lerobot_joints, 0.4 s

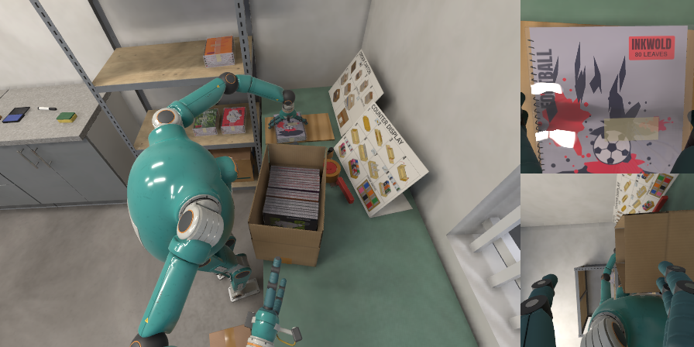R joints -48 36 75 115 -18 85 -69, 125 -453 341, 69 72 0, 0 0 -100, 126, tips 0 -75 146, 12 74 146, -12 74 147. L joints 97 45 -112 57 -78 61 2, 623 322 23, 12 21 -97, 88 -47 1, 126, tips 0 102 126, 12 -100 130, -12 -101 129. Torso joints 477. Base. Camera 36 -652 1015, 23 59 -78, 88 -46 -9
{"right_j1.pos": -47.8, "right_j2.pos": 36.0, "right_j3.pos": 74.8, "right_j4.pos": 115.1, "right_j5.pos": -18.1, "right_j6.pos": 84.7, "right_j7.pos": -69.1, "right_grip.pos": 100, "right_thumb_x.pos": 0.0, "right_thumb_y.pos": -75.3, "right_thumb_z.pos": 145.6, "right_index_x.pos": 11.5, "right_index_y.pos": 73.8, "right_index_z.pos": 146.3, "right_middle_x.pos": -11.5, "right_middle_y.pos": 73.9, "right_middle_z.pos": 146.5, "left_j1.pos": 96.7, "left_j2.pos": 45.5, "left_j3.pos": -112.4, "left_j4.pos": 56.6, "left_j5.pos": -77.5, "left_j6.pos": 60.8, "left_j7.pos": 2.3, "left_grip.pos": 100, "left_thumb_x.pos": 0.0, "left_thumb_y.pos": 101.8, "left_thumb_z.pos": 125.6, "left_index_x.pos": 11.5, "left_index_y.pos": -100.3, "left_index_z.pos": 129.9, "left_middle_x.pos": -11.5, "left_middle_y.pos": -101.4, "left_middle_z.pos": 129.2, "t1.pos": 476.7, "forward.pos": 0.0, "left.pos": 0.0, "turn_left.pos": 0.0}

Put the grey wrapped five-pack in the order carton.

{"right_j1.pos": -48.9, "right_j2.pos": 33.4, "right_j3.pos": 76.2, "right_j4.pos": 115.7, "right_j5.pos": -18.2, "right_j6.pos": 84.3, "right_j7.pos": -69.0, "right_grip.pos": 100, "right_thumb_x.pos": 0.0, "right_thumb_y.pos": -75.2, "right_thumb_z.pos": 145.7, "right_index_x.pos": 11.5, "right_index_y.pos": 73.7, "right_index_z.pos": 146.5, "right_middle_x.pos": -11.5, "right_middle_y.pos": 74.4, "right_middle_z.pos": 146.8, "left_j1.pos": 95.1, "left_j2.pos": 37.8, "left_j3.pos": -109.8, "left_j4.pos": 44.5, "left_j5.pos": -75.6, "left_j6.pos": 63.3, "left_j7.pos": -4.3, "left_grip.pos": 100, "left_thumb_x.pos": 0.0, "left_thumb_y.pos": 101.9, "left_thumb_z.pos": 125.8, "left_index_x.pos": 11.5, "left_index_y.pos": -101.8, "left_index_z.pos": 128.1, "left_middle_x.pos": -11.5, "left_middle_y.pos": -102.7, "left_middle_z.pos": 128.2, "t1.pos": 476.7, "forward.pos": -11.7, "left.pos": -2.0, "turn_left.pos": 2.8}
